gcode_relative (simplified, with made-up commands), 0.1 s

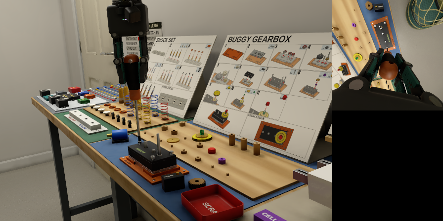R 727 -13 198, 0 0 -100, -60 80 0, 30. Camera 213 -556 291, 73 64 -24, 65 -76 -6

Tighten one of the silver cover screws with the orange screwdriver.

G91 G1 X0.5 Y0.0 Z0.0 A0.0 B0.1 C-11.3 S21.1
